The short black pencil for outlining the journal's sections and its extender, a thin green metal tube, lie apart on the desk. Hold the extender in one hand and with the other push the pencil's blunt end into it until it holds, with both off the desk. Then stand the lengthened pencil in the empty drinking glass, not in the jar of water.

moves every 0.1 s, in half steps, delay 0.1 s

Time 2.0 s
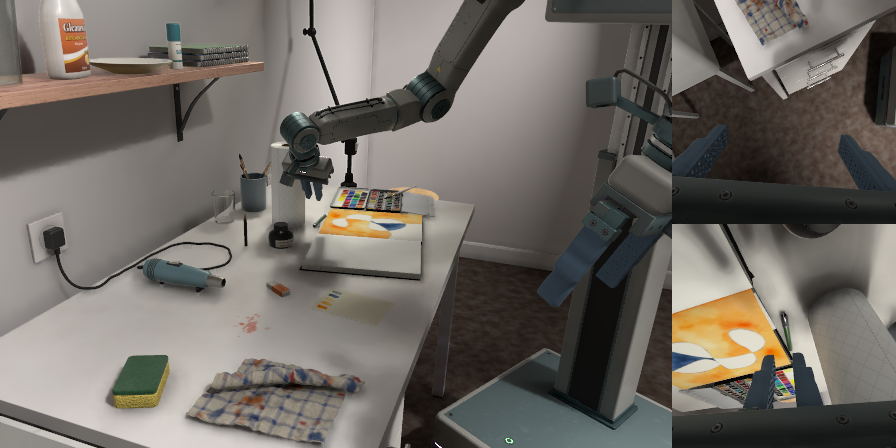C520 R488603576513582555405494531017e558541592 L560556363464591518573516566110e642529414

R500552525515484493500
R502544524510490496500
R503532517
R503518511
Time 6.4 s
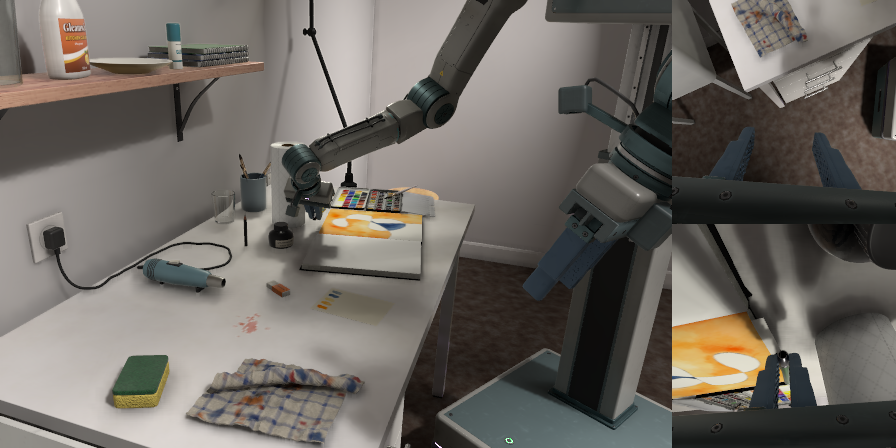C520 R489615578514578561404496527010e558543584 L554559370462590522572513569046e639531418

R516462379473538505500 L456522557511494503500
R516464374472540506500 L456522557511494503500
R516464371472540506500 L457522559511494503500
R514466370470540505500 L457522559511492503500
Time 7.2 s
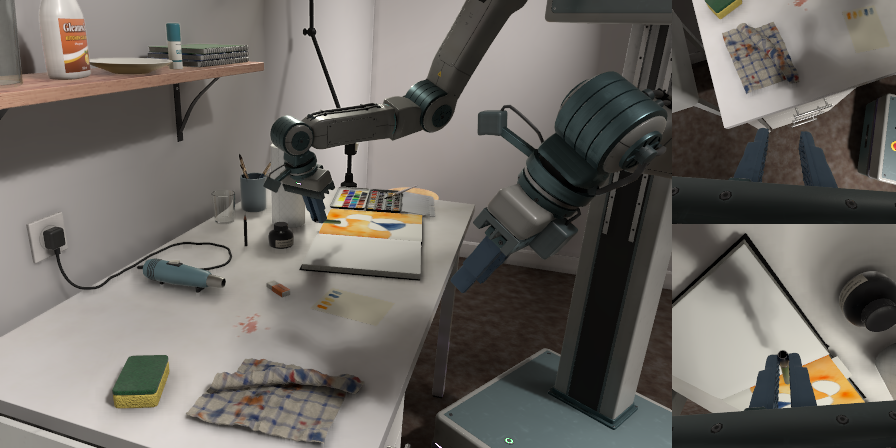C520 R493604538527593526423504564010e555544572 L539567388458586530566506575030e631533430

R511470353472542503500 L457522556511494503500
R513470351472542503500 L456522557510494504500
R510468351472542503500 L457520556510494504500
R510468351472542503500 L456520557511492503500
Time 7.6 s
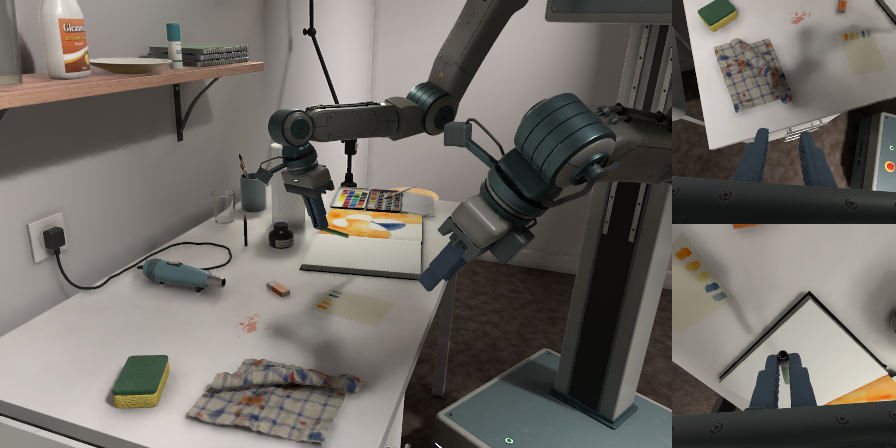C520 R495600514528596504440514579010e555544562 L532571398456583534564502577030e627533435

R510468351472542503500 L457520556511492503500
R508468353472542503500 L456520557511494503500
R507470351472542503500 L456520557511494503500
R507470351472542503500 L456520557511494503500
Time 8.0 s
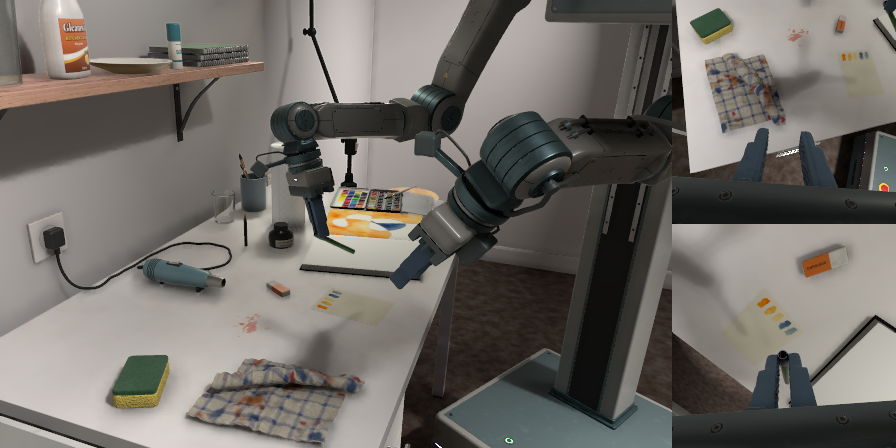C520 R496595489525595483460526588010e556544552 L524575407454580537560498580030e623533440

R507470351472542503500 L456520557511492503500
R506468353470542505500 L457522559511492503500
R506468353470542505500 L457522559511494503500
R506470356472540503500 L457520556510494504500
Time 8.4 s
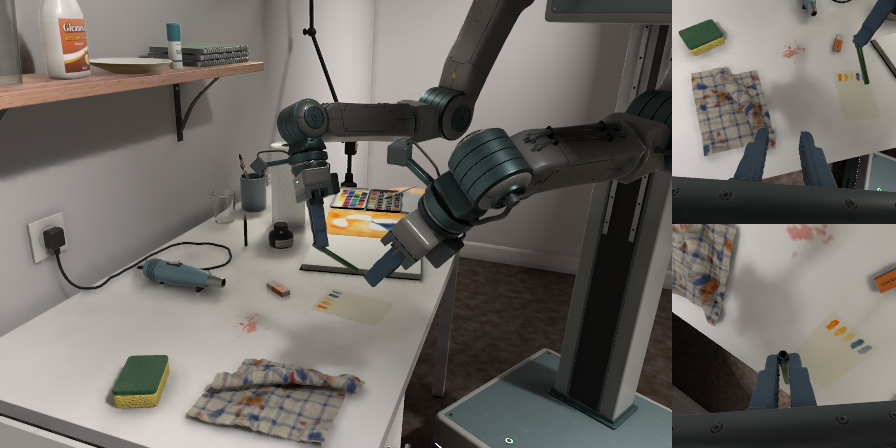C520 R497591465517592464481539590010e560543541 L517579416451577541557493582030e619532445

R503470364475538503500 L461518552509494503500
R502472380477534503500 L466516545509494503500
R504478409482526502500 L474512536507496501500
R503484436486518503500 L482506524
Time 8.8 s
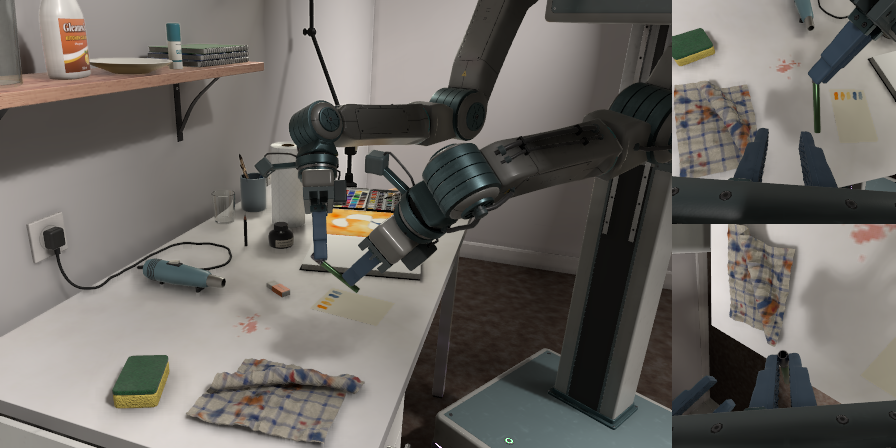C520 R497587443506585448499552585010e564541530 L510583425449574543555489583030e615530448

R502490466 L490502516
hold
hold
hold
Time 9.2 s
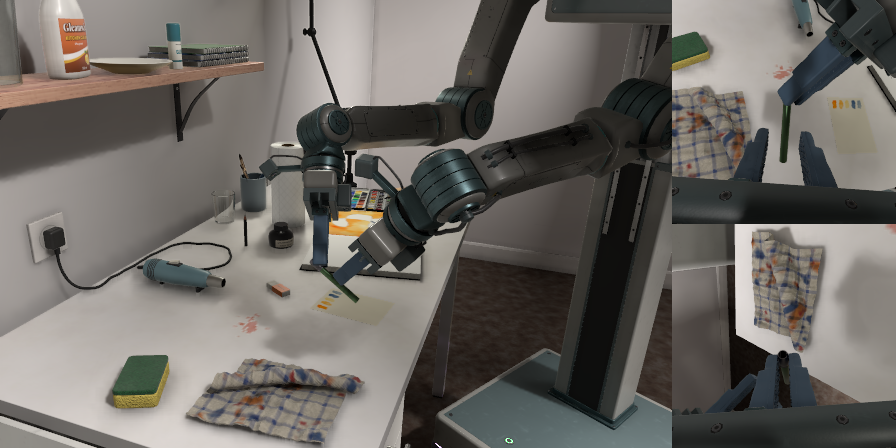C520 R497585434500582443505557582010e566540526 L507584428448573544554488583030e613529449

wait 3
L504494501
hold
L504494501
hold
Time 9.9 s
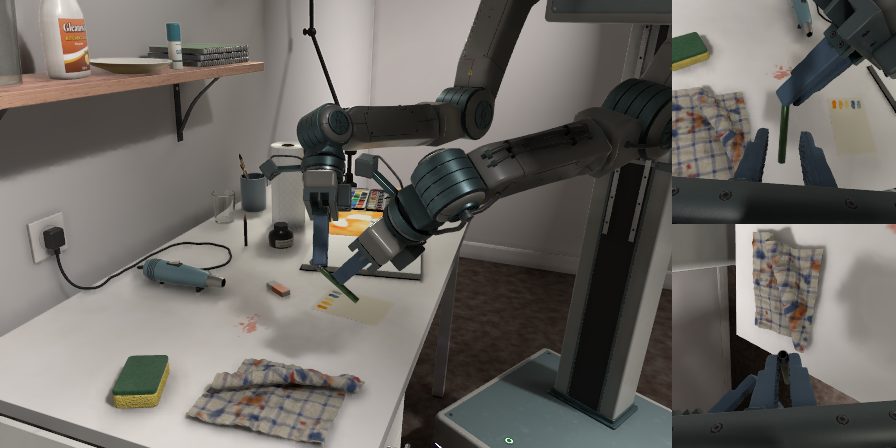C520 R497585434500582443505557582010e566540526 L507584428448573544554488583030e613529449

hold
hold
L497506506
L492516511500498500500
L482528519501498499500
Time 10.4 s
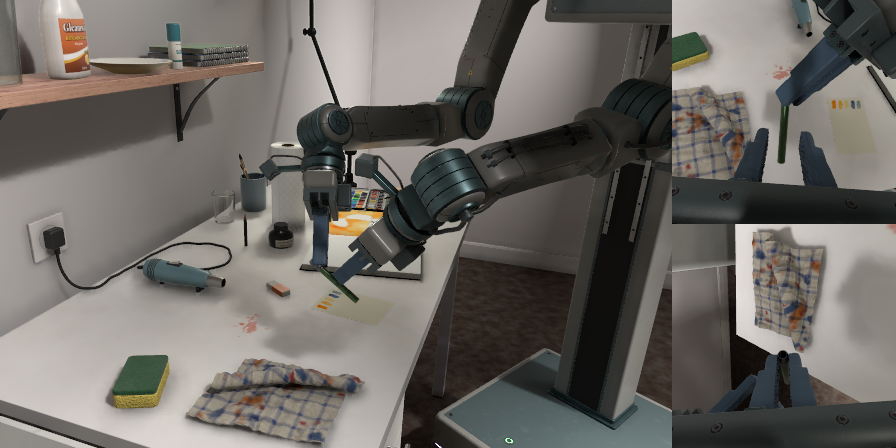C520 R497585434500582443505557582010e566540526 L507584428448573544554488583030e613529449

L478536523
L479532522
L485524516
L492512509
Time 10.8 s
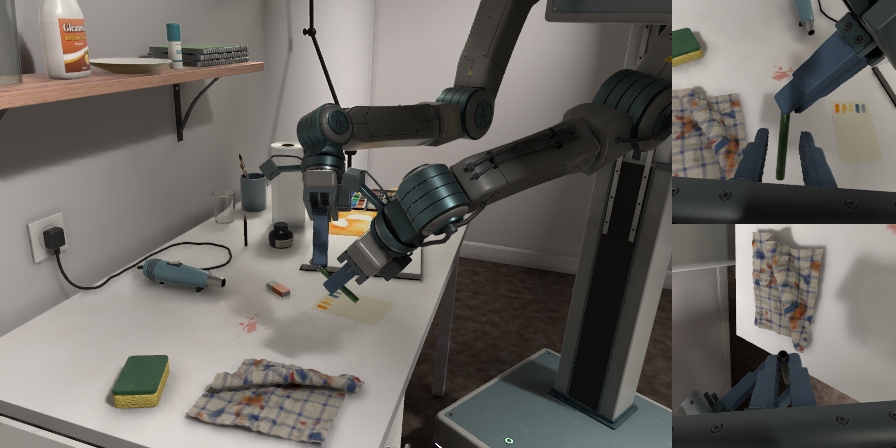C520 R497585434500582443505557582010e566540526 L503591432448573544553487584030e609525448

L496504504
hold
L503498503500500500470
hold
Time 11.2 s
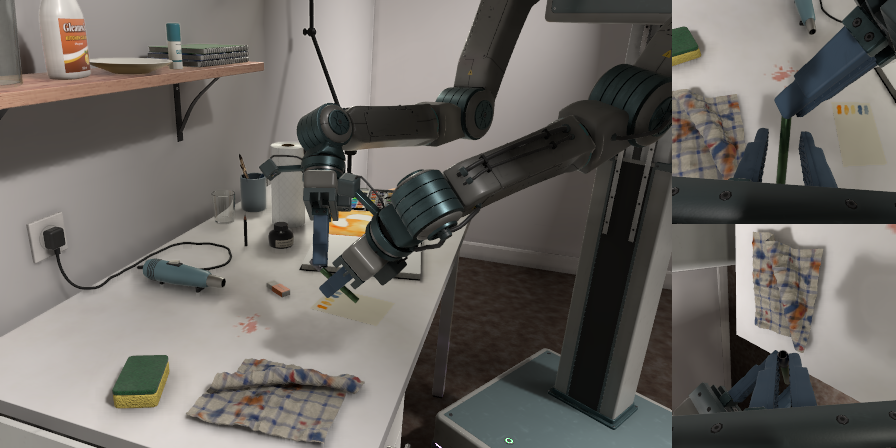C520 R497585434500582443505557582010e566540526 L502591432448573544553487584030e608524448

hold
hold
hold
hold
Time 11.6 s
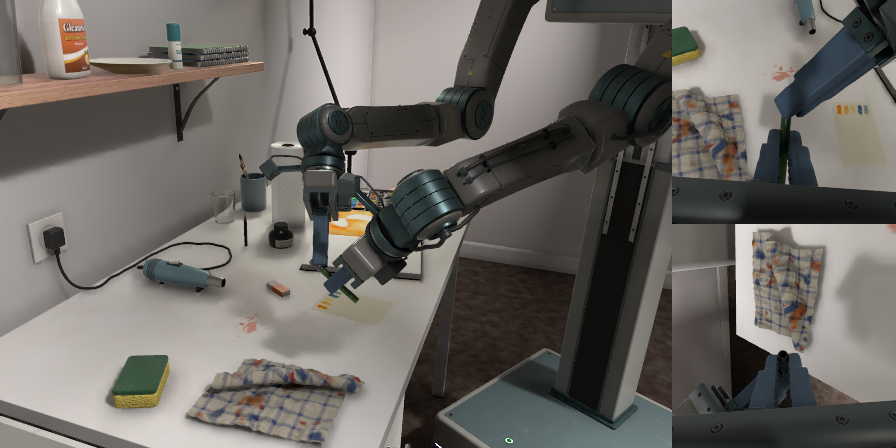C520 R497585434500582443505557582010e566540526 L502591432448573544553487584007e608524448

hold
hold
R503496500500502500523
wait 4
R501498501
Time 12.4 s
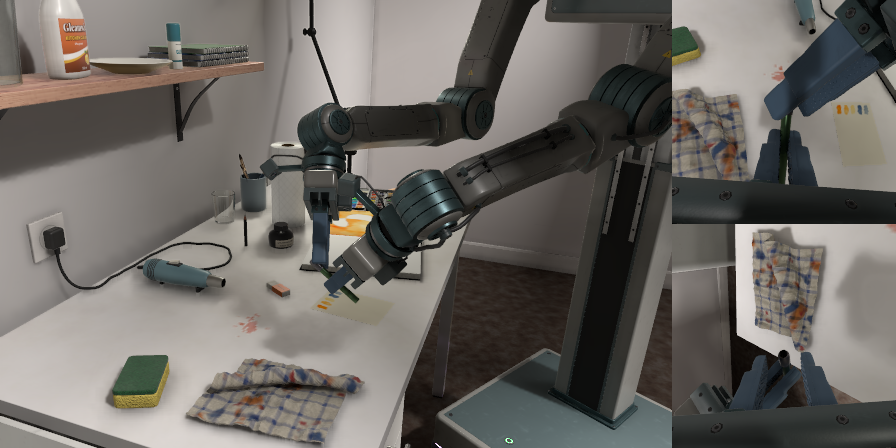C520 R498585434500582443506557582033e566540526 L502591432448573544553487584007e608524448

R501494504
R504490507
R506480517
R506472531501500501500
R500470552503500506500
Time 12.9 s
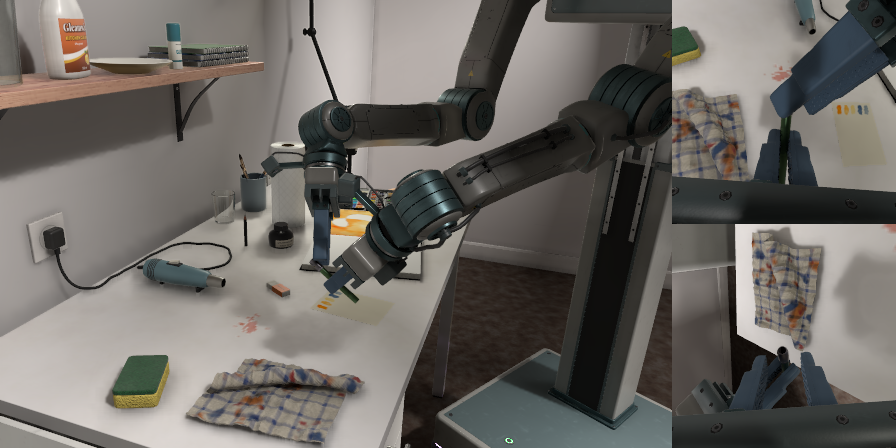C520 R498583436500582443506557582033e566541527 L502591432448573544553487584007e608524448

R492476575507502510500
R481490595513502515500
R468504614517504519500
R460516625519504521500 L503494503
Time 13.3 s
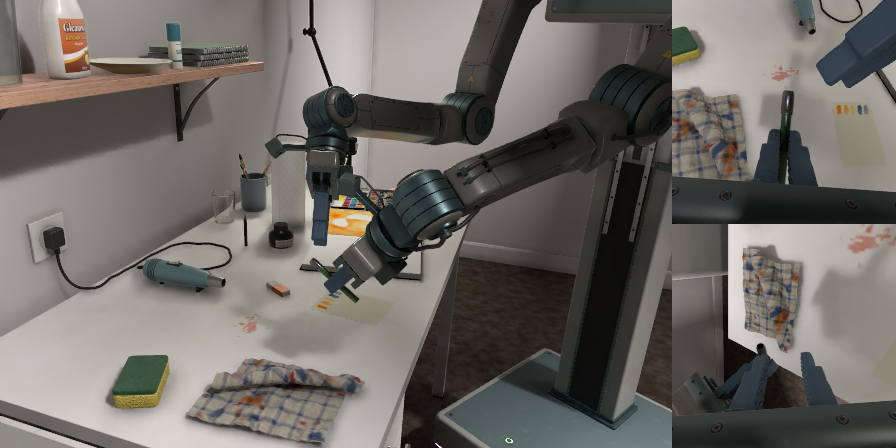C520 R496580448494585447503553585033e568544534 L502591432448573544553487584007e608524448

R457524631520504522500 L501490504499504501500
R456524632522504524500 L503484508499510501500
R455524634522504524500 L503476514499516504500
R455524634522506524500 L503470517499520504500
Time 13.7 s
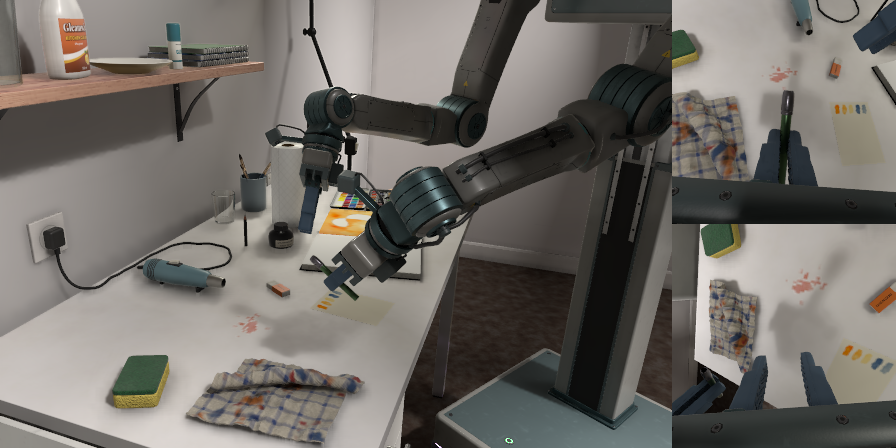C520 R489584469482589457499544590033e569548547 L502590433449573545556488582007e608524448

R455524634522506524500 L502466518499524504500
R455522634520506525500 L503464520499526504500
R453522632520504525500 L503464520499526504500
R455522634522504524500 L505464518500526506500
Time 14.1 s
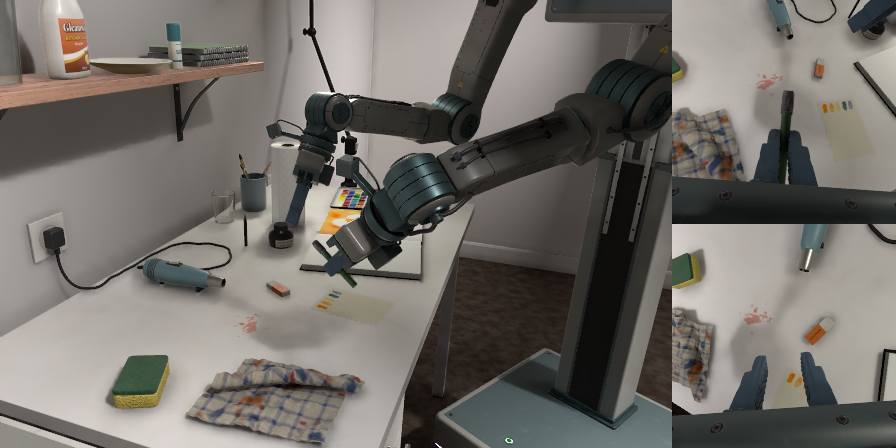C520 R481589491469590468497532595033e568549563 L502585436454573551566490574007e606523448

R455522634522504524500 L505464518500526506500
R455522634523506525500 L505464518499526504500
R456520632522506526500 L506466517499524504500
R456520632522506526500 L506472514500520503500
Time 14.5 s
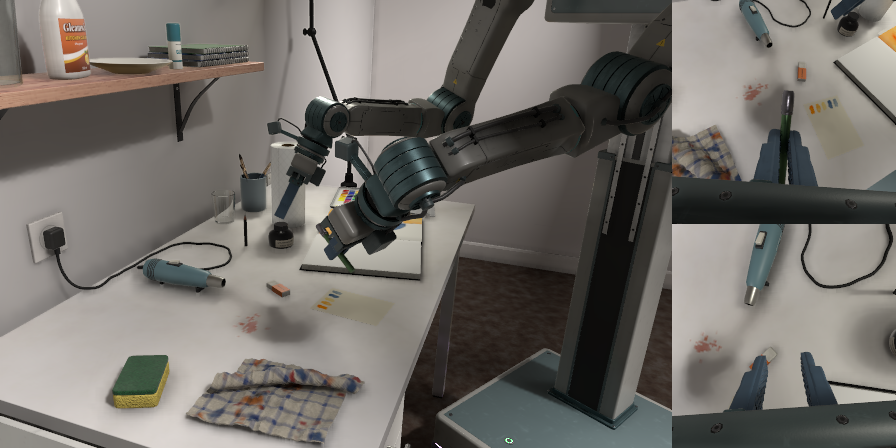C520 R473593513457588480496520598033e568548578 L502580439460572557577492564007e604520447

R456520632522504524500 L504480510500514503500
R456522630522504524500 L504486507
R453524624520504522500 L503490503
R455526607517504519500 L503494500500502500500
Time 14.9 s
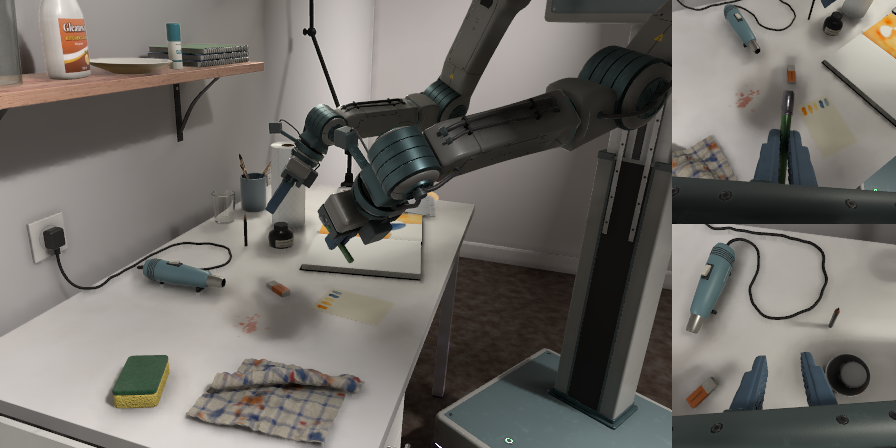C520 R465597534445583491497508600033e568545592 L503577441463571560581493558007e603518447

R458528584513504515500 L503496500
R464528557509502511500 L503496500
R472524532
R483516514
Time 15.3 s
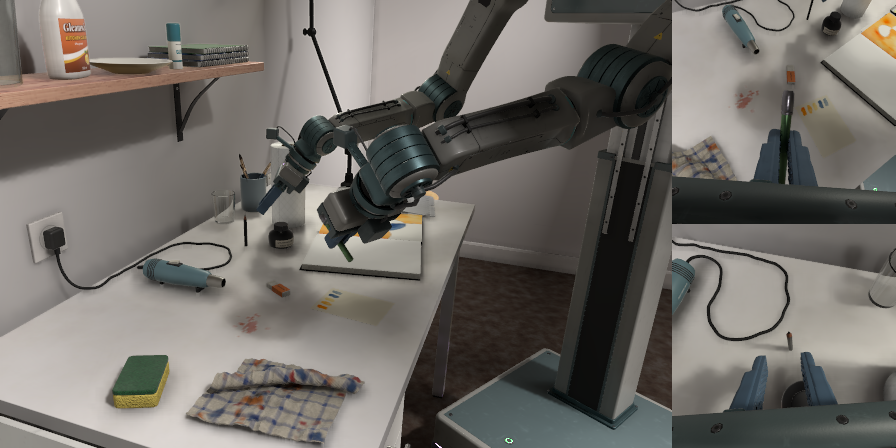C520 R458602547438579498498501600033e566542599 L502577441464571560582493557007e602518446

hold
R499502501501502501500
hold
hold
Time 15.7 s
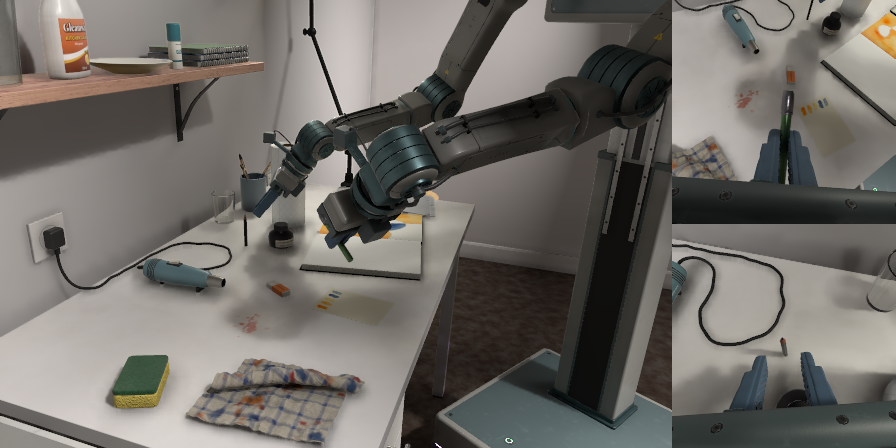C520 R456604548437578499498500600033e565542598 L503577441464571560582493557007e602518446

hold
R496504499
R487512499
R473526499500498500500
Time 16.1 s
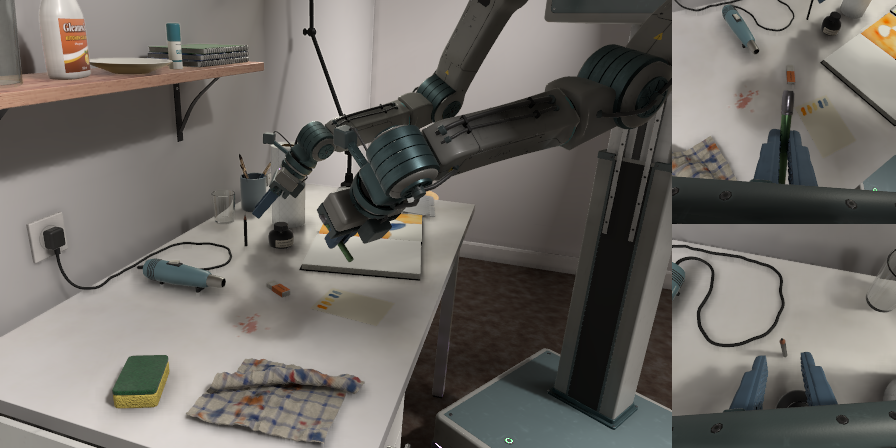C520 R456605548437578499499500600033e565542597 L503577441464571560582493557007e602518446

R463538501
R460542498
R465538499
R476528499
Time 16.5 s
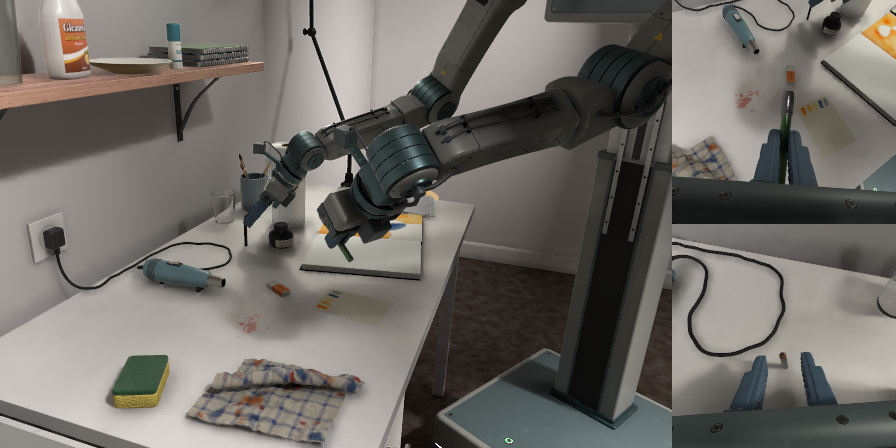C520 R450611548437578499498500600033e561543592 L502577441464571560582493557007e602518446

R483518500
hold
hold
hold
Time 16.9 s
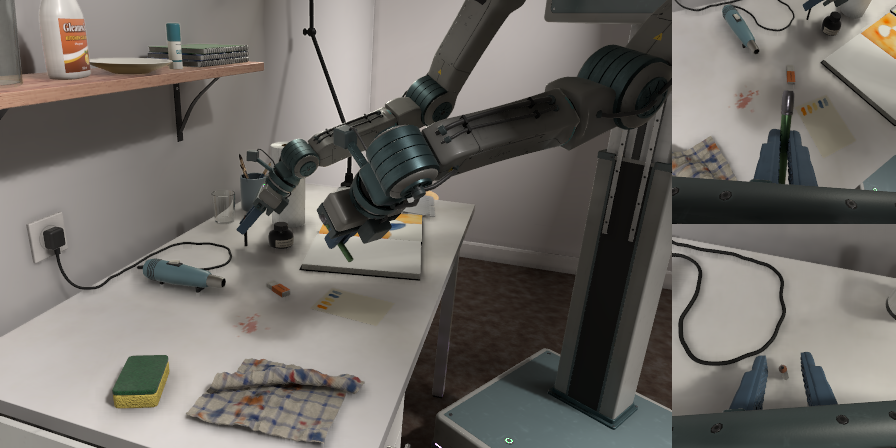C520 R447614548437578499498500600033e558542588 L503577441464571560582493557007e602518447

R503496500499500501468
R503496500
hold
hold
hold
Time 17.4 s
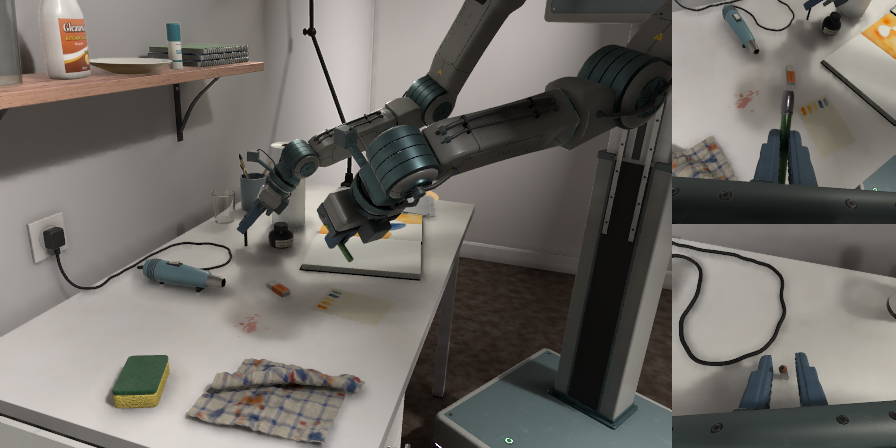C520 R447614548437578498498500600011e558542588 L503577441464571560582493557007e602518446

hold
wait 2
R503490500
R503480497
R508462486497500497500
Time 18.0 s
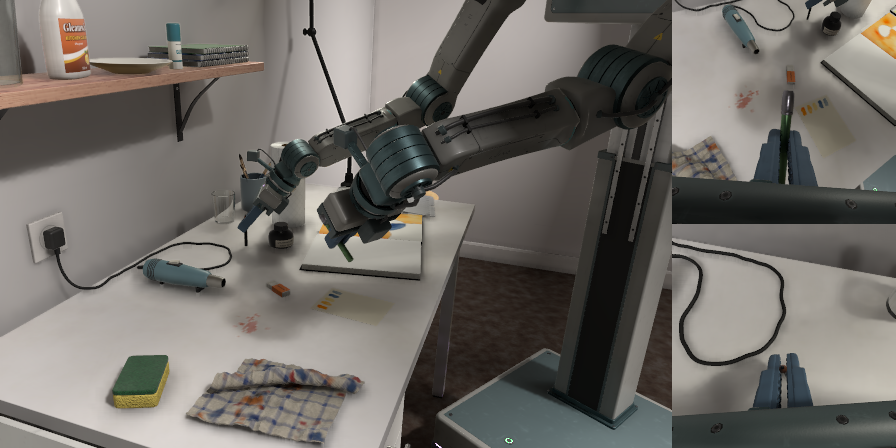C520 R447614548437578498498500600005e559542588 L502577441464571560582493557007e602518446

R515448470493500496500
R529434444486502495500
R539428421480502492500
R549426400474504489500
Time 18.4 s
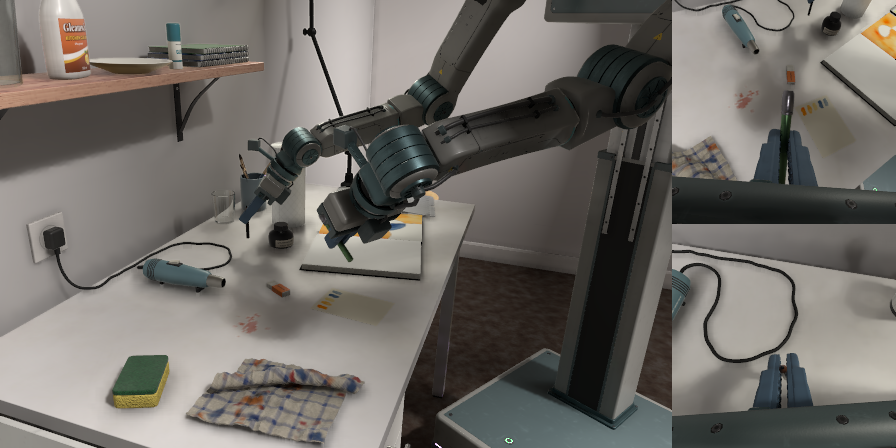C520 R449606543439579495499505600005e559542590 L502577441464571560582493557007e602518446

R554426389470504488500
R557426380469504486500
R558426379469504486500
R558426379469502486500
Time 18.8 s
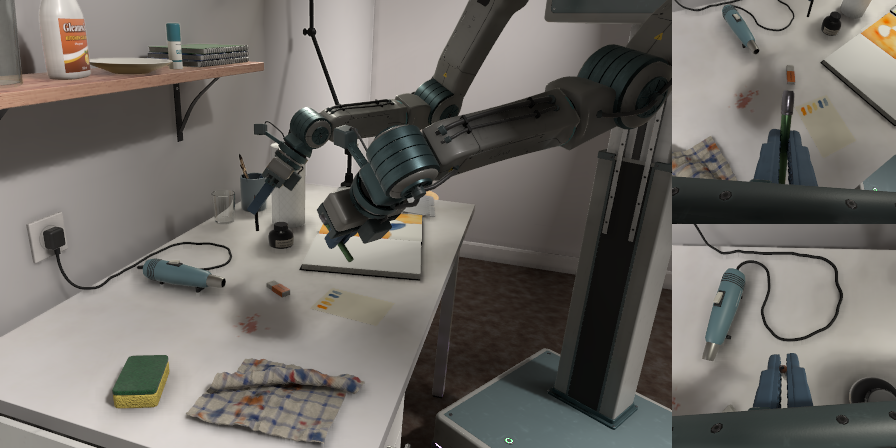C520 R458595525444581484502521598005e562544587 L503577441464571560582493557007e602518446

R558426379469502486500
R558424379469502486500
R558424379469504486500
R558424379469504486500
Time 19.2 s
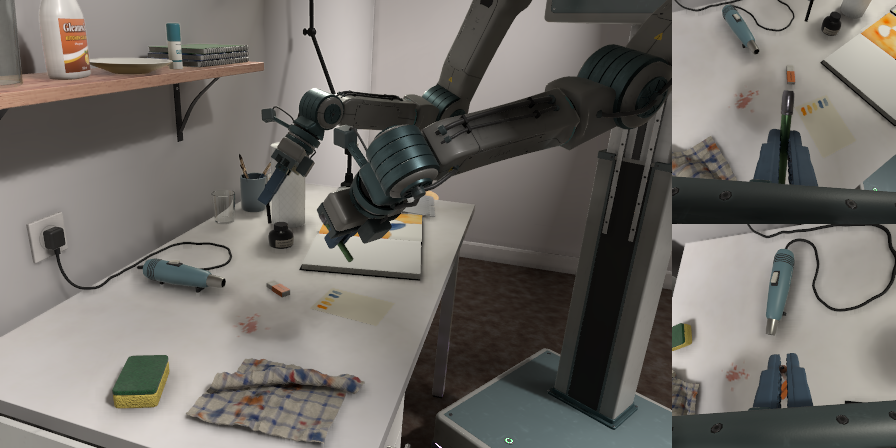C520 R467583505450581470506538593005e565547579 L502577441464571560582493557007e602518446

R558424379467504485500
R558424379466504487500
R557424380467504488500
R557424380469504486500
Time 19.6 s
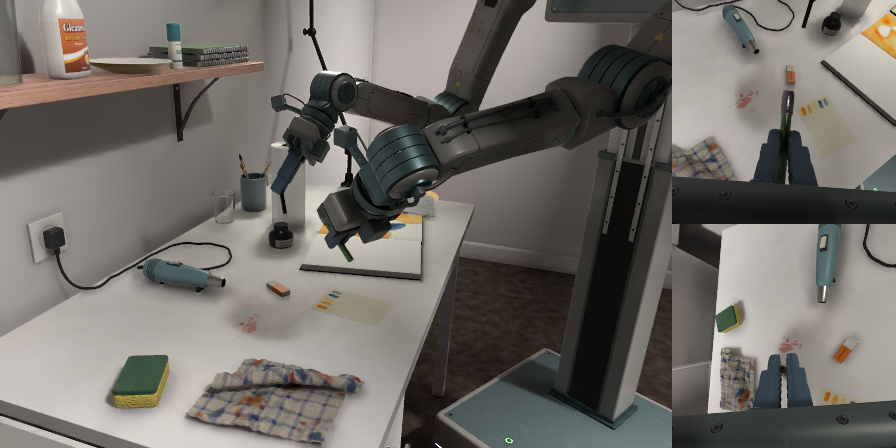C520 R476571485455578457512553584005e568549568 L503577441464571560582493557007e602518447

R557428383470504488500
R554440391473502488500
R552456403479502491500
R545478424484502493500
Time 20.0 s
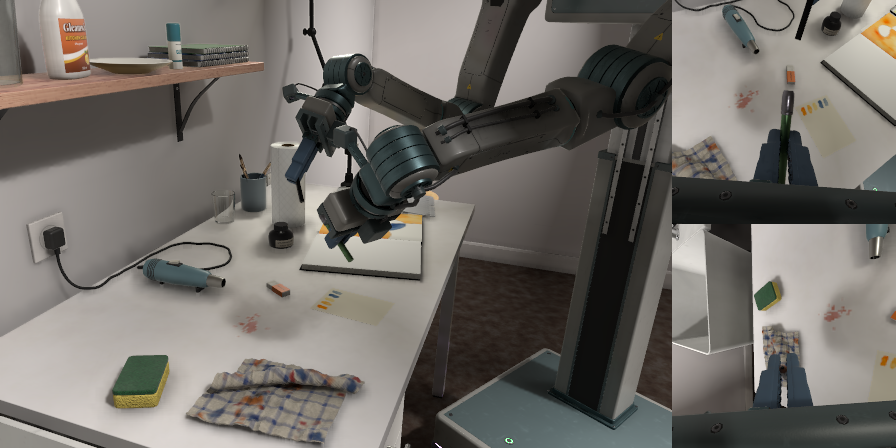C520 R485561467459573445517565574005e573550553 L503577441464571560582493557007e602518447

R537494441
R528504463
R518506478
R510504490
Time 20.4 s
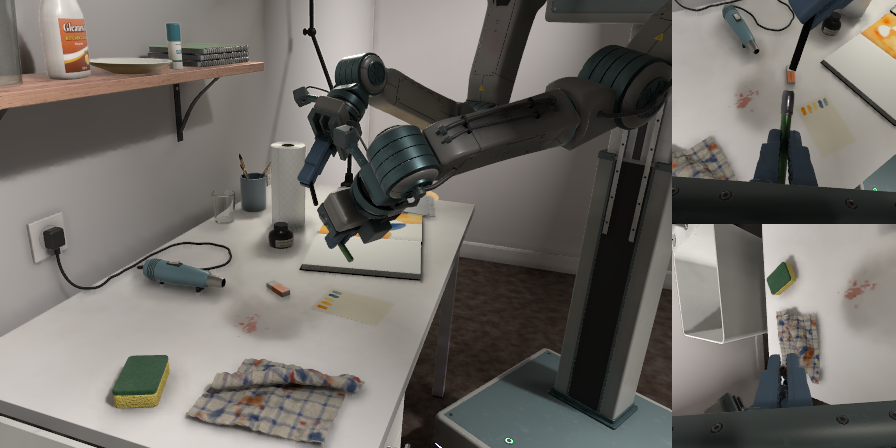C520 R490560457460571442520568570005e578550544 L503577441464571560582493557007e602518447

hold
hold
hold
R503502494
R504506490
